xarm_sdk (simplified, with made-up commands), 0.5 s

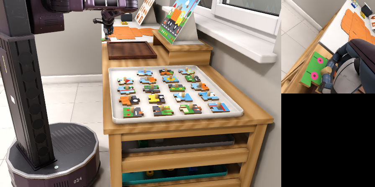R 469 87 796, 1 4 -100, 58 81 4, 2, tips 14 27 90, 16 47 92, 5 37 55, -8 35 48, -18 34 44. Base. Camera -445 -1206 1161, 62 65 -43, 73 -68 2
arm.set_servo_cartesian([469.5, 86.7, 795.9, 177.7, -0.9, 144.5])
arm.set_gripper_position(23)
arm.move_thumb(13.7, 27.2, 90.4)
arm.move_index(15.6, 46.7, 91.5)
arm.move_middle(5.4, 37.4, 54.6)
arm.move_ring(-8.0, 35.5, 48.1)
arm.move_little(-18.4, 34.2, 43.5)
base.move(0.0, 0.0, 0.0)

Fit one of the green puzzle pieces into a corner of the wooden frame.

arm.set_servo_cartesian([468.4, 87.0, 789.4, 177.7, -0.9, 144.5])
arm.set_gripper_position(0)
arm.move_thumb(14.0, 30.8, 89.2)
arm.move_index(16.4, 42.4, 89.4)
arm.move_middle(5.4, 37.5, 54.6)
arm.move_ring(-8.1, 35.1, 48.5)
arm.move_little(-18.2, 34.2, 43.4)
base.move(0.0, -0.2, 0.0)
